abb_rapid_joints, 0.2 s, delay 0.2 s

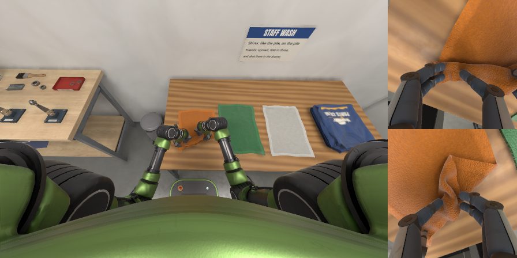R joints -16 -5 108 29 -75 134, 450 -60 863, 0 1 -100, -47 -88 0, 30, tips 0 -27 146, 12 21 147, -12 21 147. L joints -17 -12 115 30 -76 131, 401 71 862, 0 0 -100, 42 -91 0, 26, tips 0 22 145, 12 -21 146, -12 -21 146. Torso joints 678. Base. Head 0 63. Camera 96 0 1663, 45 0 -89, 0 -100 0
T_ROB_R: MoveAbsJ [-16.2,-4.6,108.2,28.6,-75.0,134.1], vmax, fine, tool0;
T_ROB_R: g_MoveTo 30.4;
T_ROB_R: Set_thumb [0.0,-26.5,146.1];
T_ROB_R: Set_index [11.5,21.0,146.8];
T_ROB_R: Set_middle [-11.5,21.0,146.9];
T_ROB_L: MoveAbsJ [-16.6,-11.9,115.0,29.7,-76.0,130.8], vmax, fine, tool0;
T_ROB_L: g_MoveTo 26.1;
T_ROB_L: Set_thumb [0.0,22.2,145.4];
T_ROB_L: Set_index [11.5,-20.9,146.2];
T_ROB_L: Set_middle [-11.5,-21.1,146.4];
Set_torso [677.8];
Set_base [0.0,0.0,0.0];
Set_head [-0.1,63.0];

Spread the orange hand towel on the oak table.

T_ROB_R: MoveAbsJ [-15.5,-5.1,114.6,27.3,-80.1,137.5], vmax, fine, tool0;
T_ROB_R: g_MoveTo 32.4;
T_ROB_R: Set_thumb [0.0,-25.8,146.1];
T_ROB_R: Set_index [11.5,24.7,146.9];
T_ROB_R: Set_middle [-11.5,24.9,146.9];
T_ROB_L: MoveAbsJ [-15.2,-11.4,120.5,29.1,-81.3,134.0], vmax, fine, tool0;
T_ROB_L: g_MoveTo 32.6;
T_ROB_L: Set_thumb [0.0,25.4,145.4];
T_ROB_L: Set_index [11.5,-25.2,146.2];
T_ROB_L: Set_middle [-11.5,-25.0,146.4];
Set_base [0.1,0.1,0.0];
